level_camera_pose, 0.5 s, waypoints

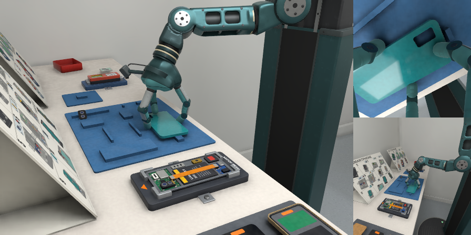R -43 346 800, -5 99 12, 60 -7 79, 77, tips 0 -50 152, 36 21 151, -43 25 152. Base. Camera 369, 0 40 92, 100 0 0
R489587450495599512560493579077t500500500i500500500m500500500 B500500500

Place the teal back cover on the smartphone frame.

R490580447495599511553493584061t500507499i499500500m509494499
